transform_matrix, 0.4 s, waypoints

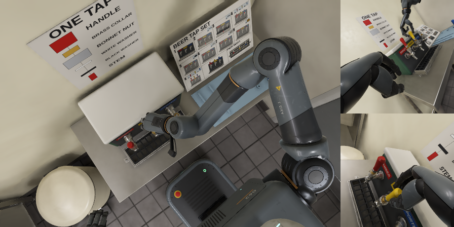R 467 -2 1058, 1 -1 -100, 86 50 0, 26, tips 17 25 124, 25 68 124, 6 67 124, -13 40 66. L 330 371 976, 37 -39 -84, -60 59 -54, 22, tips 17 -27 123, 25 -66 124, 6 -66 125, -14 -66 121. Base. Camera 316 44 2107, 15 -13 -98, -65 -76 0
right matrix: -0.502 0.865 0.011 0.467 0.865 0.502 -0.012 -0.002 -0.016 0.003 -1.000 1.058; gripper: 0.026; thumb: 0.017 0.025 0.124; index: 0.025 0.068 0.124; middle: 0.006 0.067 0.124; ring: -0.013 0.040 0.066
left matrix: -0.705 -0.605 0.370 0.330 -0.709 0.589 -0.388 0.371 0.016 -0.536 -0.844 0.976; gripper: 0.022; thumb: 0.017 -0.027 0.123; index: 0.025 -0.066 0.124; middle: 0.006 -0.066 0.125; ring: -0.014 -0.066 0.121
base: 0.000 0.000 0.000

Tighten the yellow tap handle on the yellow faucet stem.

right matrix: -0.990 0.141 0.011 0.468 0.141 0.990 0.002 -0.003 -0.010 0.003 -1.000 1.057; gripper: 0.025; thumb: 0.017 0.026 0.124; ring: -0.013 0.041 0.066
left matrix: -0.705 -0.605 0.370 0.330 -0.709 0.589 -0.387 0.371 0.016 -0.535 -0.844 0.976
base: 0.000 0.000 0.001
